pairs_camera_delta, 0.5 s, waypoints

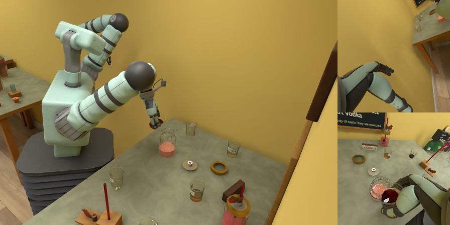R -47 35 1099, 30 62 73, -2 76 -65, 44, tips 13 11 104, 18 66 105, 3 68 105. L -400 -288 1431, -5 86 51, -98 6 -19, 81, tips 13 10 103, 18 -89 104, 3 -89 105. Camera 759, 5 -86 -51

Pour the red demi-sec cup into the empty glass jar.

R: position x=+4 y=+6 z=-1 rotation rx=+4.1 ry=-3.8 rz=+6.2 grip=-15 thumb thumb_x=+1 thumb_y=+7 thumb_z=-1 index index_x=+0 index_y=-6 index_z=+0 middle middle_x=+0 middle_y=-3 middle_z=-1 | L: position x=+0 y=+0 z=+0 rotation rx=+0.0 ry=+0.1 rz=+0.0
